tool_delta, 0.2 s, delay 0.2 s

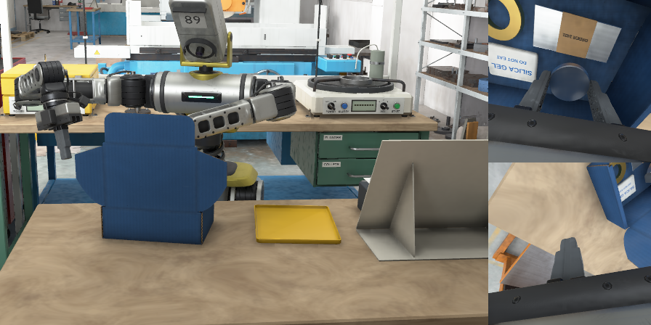R -438 420 1608, 22 93 -28, 85 -32 -41, 0. L -158 543 1491, 0 100 -8, 99 0 -12, 53. Base. Camera 1433, 1 26 97, 100 -2 0

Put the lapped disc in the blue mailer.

R500500500 L500501520500500500510 B500500500
